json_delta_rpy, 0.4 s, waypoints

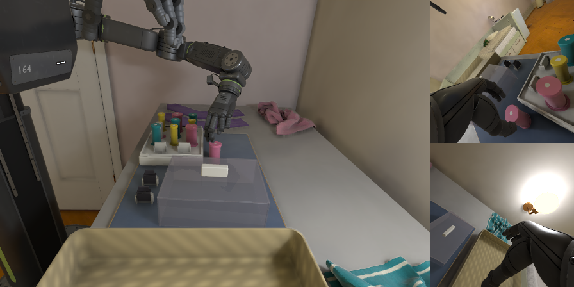R 503 -299 1134, 0 0 -100, 100 0 0, 81, tips 13 -10 103, 18 89 104, 3 90 105, -11 90 102, -24 88 86. L 562 35 878, -2 -3 -100, 26 96 -4, 48, tips 13 -9 104, 20 -70 105, 6 -70 105, -8 -34 56, -18 -33 50. Base. Camera 630 -569 1143, -10 90 -43, 99 13 5

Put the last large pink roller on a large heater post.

{"right": {"position": {"x": -0.3, "y": 0.3, "z": 0.2}}, "left": {"position": {"x": 2.8, "y": -0.3, "z": -7.6}, "rotation": {"roll": 0.1, "pitch": -0.6, "yaw": 0.1}, "thumb": {"thumb_x": 0.3, "thumb_y": 0.6, "thumb_z": -0.4}, "index": {"index_x": 0.0, "index_y": 0.2, "index_z": 0.0}, "middle": {"middle_x": 0.0, "middle_y": -0.9, "middle_z": -0.2}, "ring": {"ring_x": 0.0, "ring_y": 0.0, "ring_z": 0.1}, "little": {"little_x": 0.3, "little_y": 0.0, "little_z": 0.0}}}
